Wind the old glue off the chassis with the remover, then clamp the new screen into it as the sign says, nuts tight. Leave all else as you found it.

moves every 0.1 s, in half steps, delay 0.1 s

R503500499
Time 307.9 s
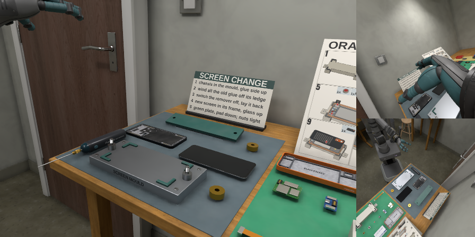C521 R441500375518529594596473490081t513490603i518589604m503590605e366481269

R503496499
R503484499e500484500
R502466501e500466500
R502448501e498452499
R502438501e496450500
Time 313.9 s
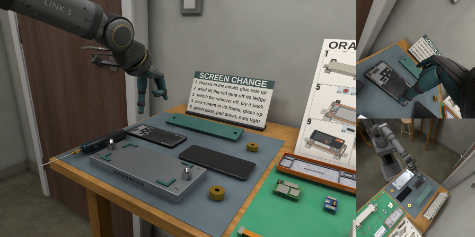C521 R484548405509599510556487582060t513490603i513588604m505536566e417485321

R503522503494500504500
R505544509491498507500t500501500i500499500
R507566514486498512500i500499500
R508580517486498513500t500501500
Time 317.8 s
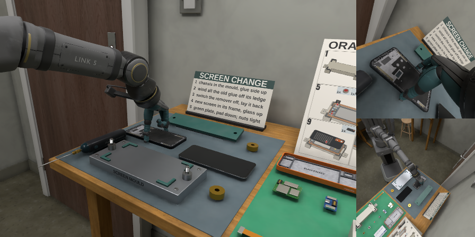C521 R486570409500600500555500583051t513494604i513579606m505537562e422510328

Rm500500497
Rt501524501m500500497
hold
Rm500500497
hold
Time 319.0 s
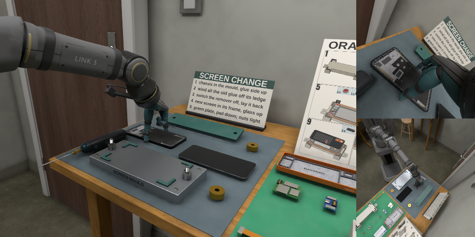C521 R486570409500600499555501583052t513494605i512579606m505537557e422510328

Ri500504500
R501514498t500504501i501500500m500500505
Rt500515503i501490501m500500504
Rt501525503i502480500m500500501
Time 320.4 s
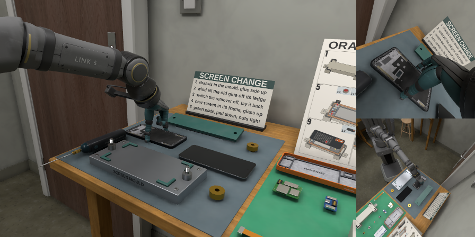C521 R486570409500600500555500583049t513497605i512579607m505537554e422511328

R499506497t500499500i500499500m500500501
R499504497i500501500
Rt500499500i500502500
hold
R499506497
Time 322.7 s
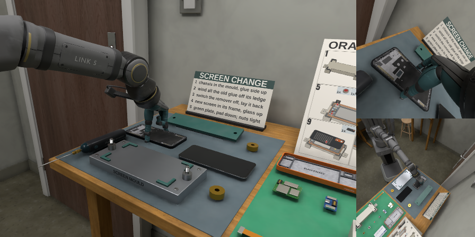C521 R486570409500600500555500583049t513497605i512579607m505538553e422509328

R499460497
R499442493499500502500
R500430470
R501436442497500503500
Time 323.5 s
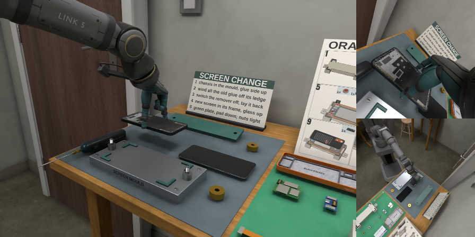C521 R486556396499600499555501583049t513497605i512579607m505538553e421488319

R499500376
R500504384t500523501i502477501
R499514406
R500528428
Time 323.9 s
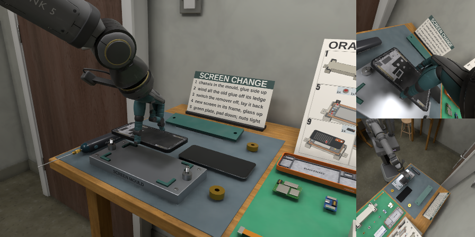C521 R485556374500600499555501583049t513497605i512579607m505538553e420475305

R500538459
R502540481
R500528496
hold
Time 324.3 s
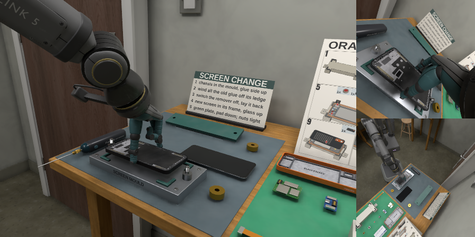C521 R485562365500600499555501583049t513498605i513579607m505538553e422474299

hold
hold
R504504502506498507500
R506508502512498512500
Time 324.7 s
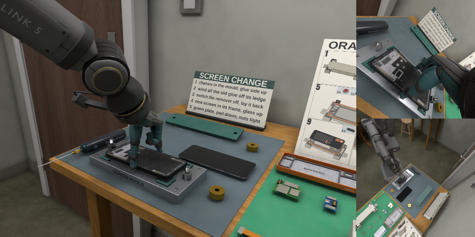C521 R485563365499600499555502583049t513498605i513579607m505538553e422474299

R506512501513498510500
R502510501
R500508500
R500504500
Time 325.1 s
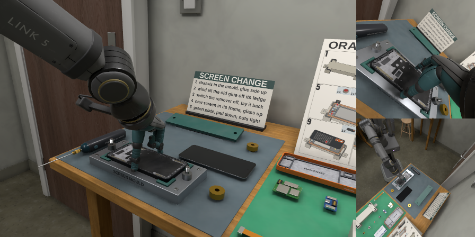C521 R485565365494600505554499584049t513497605i513579607m505538553e426477296

hold
hold
R500500500
hold
hold
hold
R500500500
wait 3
Rt500516502i500484501
Rt500505501i500495501
Rt500499500i500501500
Rt500499500
Rt500499500i500501500
hold
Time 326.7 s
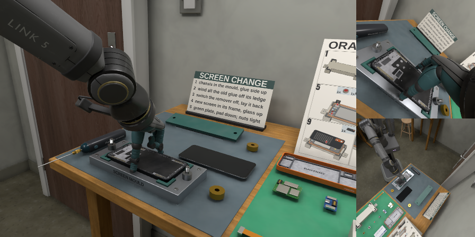C521 R485565365494600505554499584053t513494605i512582606m505538553e426477296

hold
hold
hold
Ri501500500
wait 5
Ri500502499
Rt500501500
hold
Rt500502500
hold
hold
Ri499503499
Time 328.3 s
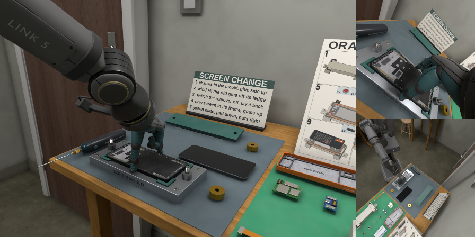C521 R485565365494600505554499584052t513495604i513581606m505538553e426477296

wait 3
Rt500501500
Rt500502500i500502499
Rt500503500
Rt500504500
Rt500504500
Ri500503498
Ri501503498
Ri501504498
Ri501504498
Ri500504498
Ri500504498
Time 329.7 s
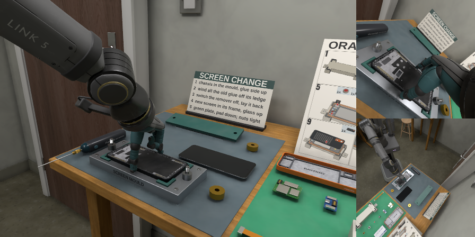C521 R485565365494600505554499584051t513496604i513581606m505538553e426477296

Ri500504498
Ri500501499
Ri500499500
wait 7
Ri499501499
hold
hold
hold
R503498499i500502499
R503494499
R501486498
R500470500
R500456500
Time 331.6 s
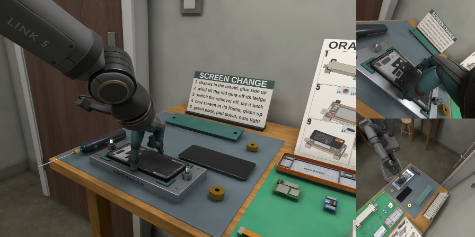C521 R485564365494600505554499584051t513496604i512581606m505538553e426477296

R502450501i500502499
R501456498t500500501
R501472498t499495500i500505499m500499504
Rt499494500i500507498m500498506
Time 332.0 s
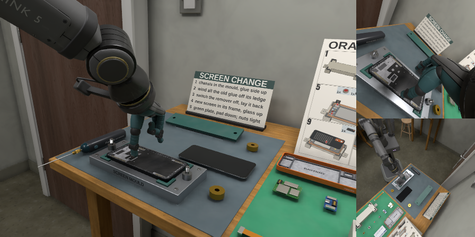C521 R485557365495600505554499584047t513499604i513579607m505538553e423474295

Rt500495499i500507498m500499507
Rm500500505
Rt500498500i500504499m500501504
R495498502500496500500
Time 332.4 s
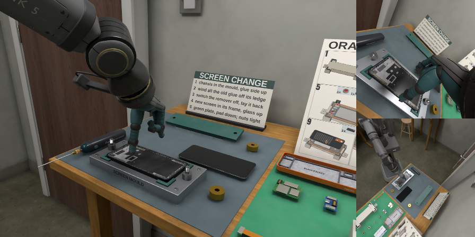C521 R485555365494600505554499584054t513493604i513583606m505536559e422473295

R475498507502484501500t500499500m500500502
R451496512504472502500
R432492516506462502500
R424490520507456503500
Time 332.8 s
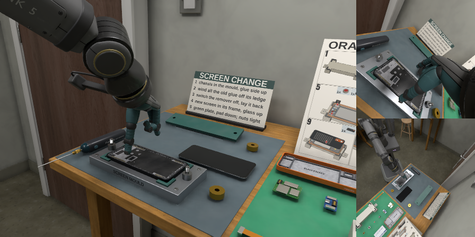C521 R483555366494600505550499587058t513491604i512587605m505537562e423473294

R421490521507454503500
R422492519507454503500
R420490520507454505500
R421490521507454505500
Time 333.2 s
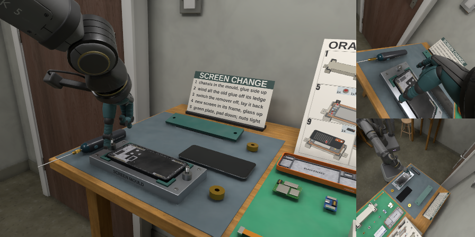C521 R468554370491599507523495597058t513491604i512587605m505537562e423472289

R420490520507454505500
R422490519506454502500
R422490519506454502500
R421490521507454503500
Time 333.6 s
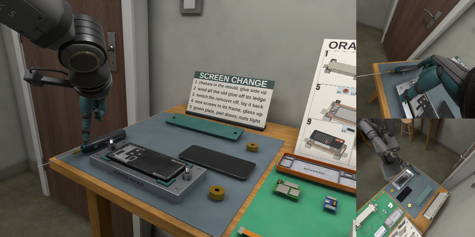C521 R454552374487599508495491600058t513491604i512587605m505537562e424472288

R421492521507456505500
R424492520507458503500
R434492517506462502500
R446494514504468502500
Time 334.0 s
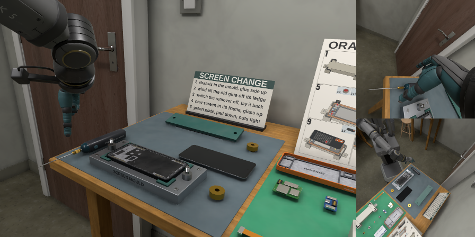C521 R440550378483598508469487594058t513491604i512587605m505537562e425474289

R468494508
hold
R498498499502498501500
hold
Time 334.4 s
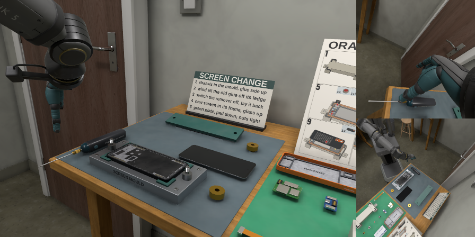C521 R433550380482598507456486589058t513491604i512587605m505537562e425475291

hold
hold
B501499500
B508495501
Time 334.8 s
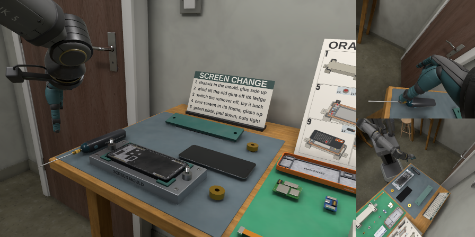C521 R433550380482598507456485588058t513491604i512587605m505537562e426475291

B519487503
B533479505
R509500499499500502500 B543472506
R506500501 B550468507
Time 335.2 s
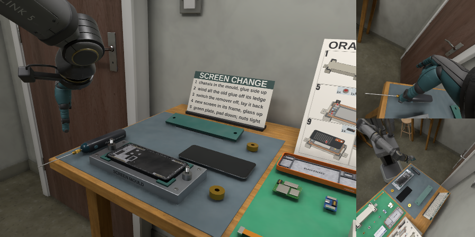C521 R440549380482598507455485588058t513491604i512587605m505537562e434475291

R502500501 B551466507
B549468507
B542472506
B533479504
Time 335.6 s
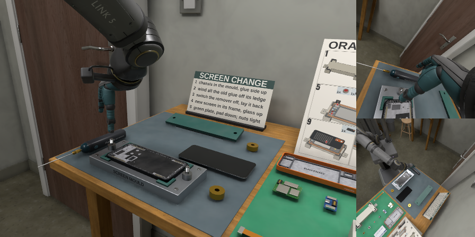C521 R463550381481598507453485587058t513491604i512587605m505537562e457475292

B520487502
hold
hold
hold
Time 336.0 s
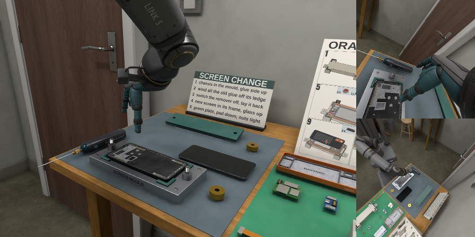C521 R473550382481598506453485587058t513491604i512587605m505537562e469475293

hold
hold
hold
Ri502501500m500500507
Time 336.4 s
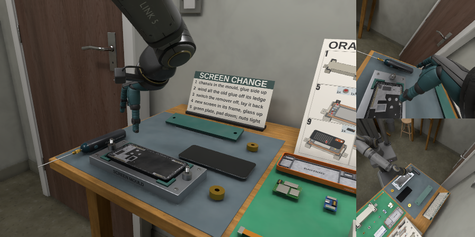C521 R472550382481598506453485587058t513491604i512587605m505537562e468475293

Rt500499500i504502500m499507524
Ri506502500m499529539
Rt500498500i506502500m500548536
Rm501541521
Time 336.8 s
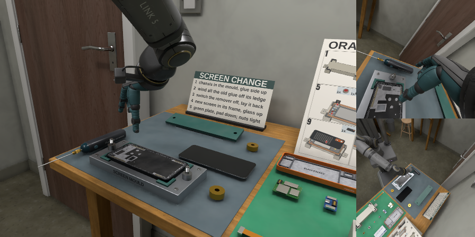C521 R472550382481598506453485587066t513490604i517588605m504549594e468475293

Rm501528505
Rm501514499
hold
R495500502497496503500t500504502i500496501m500499500
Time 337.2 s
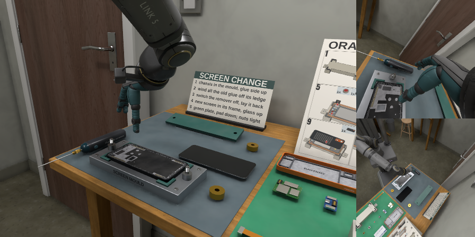C521 R472550382481598506453485587081t513489603i520588605m505587605e468475293

R481506509488488508500t500508502i500498500m500497500
R465510515479478513500t500501500m500499500
R457514519474472515500t500504501i500499500m500495500
R455514520471470516500t500507500i500495499m500491500
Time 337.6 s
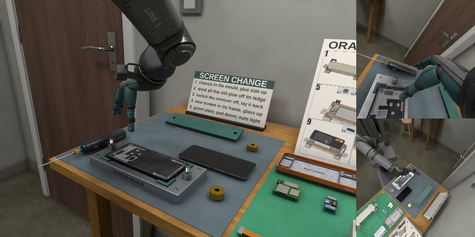C521 R468551383476597497446489584078t513493604i520583606m505586605e469477297

R453516519471470516500t500510500i500493499m500489500
R453516519471470516500t500510500m500488500
R453516519473470517500t500508499i501493499m500495500
R453516519473472517500t500510500i500490500m500493500
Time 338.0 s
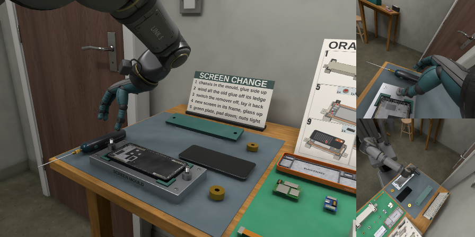C521 R460553386469592476432496574058t513504605i520575606m505573605e470485309

R453516519473472517500t500510500i500490500m500495500
R459514515474474515500t500503500i500496500m500495500
R475508509t500503500i500497500m500495500
Ri500498500m500498500
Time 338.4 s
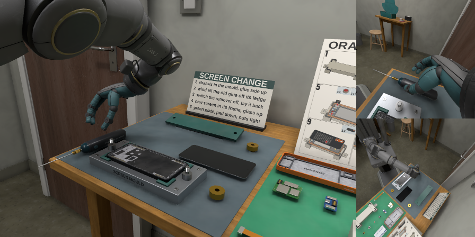C521 R452556389466583456421500562042t513512605i520566606m505568605e467497323

Rt500509499i500494499m500496499
Rt500502500i500499500m500498500
hold
R499506497
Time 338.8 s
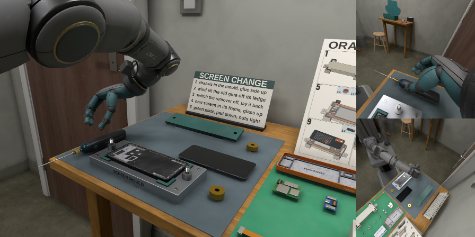C521 R452556389466582454420500561034t513517605i520563605m505564605e465500325

R495526496
R492544492500498500500
R491556492
R492554492
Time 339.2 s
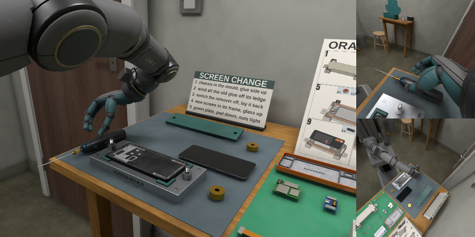C521 R451561389466582454420500560037t513515605i520564606m505564605e466501325

R495548496
R497536497
hold
hold
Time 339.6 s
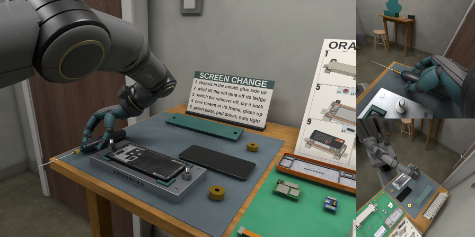C521 R450569388466582454420500560037t513515605i520564606m505564605e466505326

R501502498
Rt500505500i500495500m500496500
Ri500494500
Rt500505500i500494500m500495501
Rt500505500i500494500m500495500
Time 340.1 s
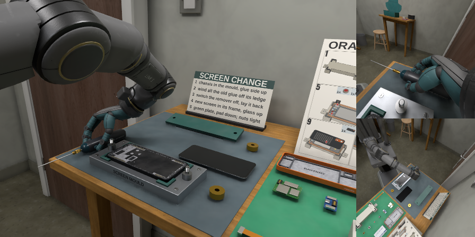C521 R449569388466582455420500560032t513518605i520561606m506563605e466505326

Rt500505500i500494500m500495500
Rt500501500i500498500m499494500
hold
Rt500500499i500500499m499494499
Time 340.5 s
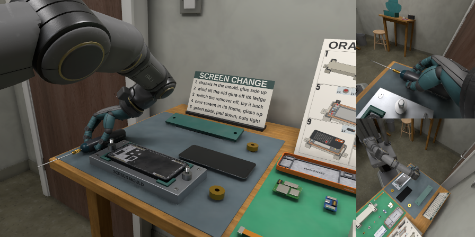C521 R449569388466582455420500560026t513520605i520556606m506561606e466505326

Rm499493499
hold
hold
Rm500494499
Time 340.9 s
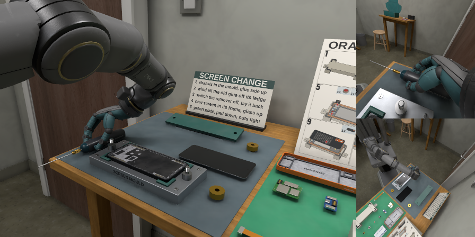C521 R449569388466582455420499560027t513519605i520557605m506559606e466505326

Rm500494499
Rm500494499
Rt500503500m499498499
Rt501509498i499496499m499496498
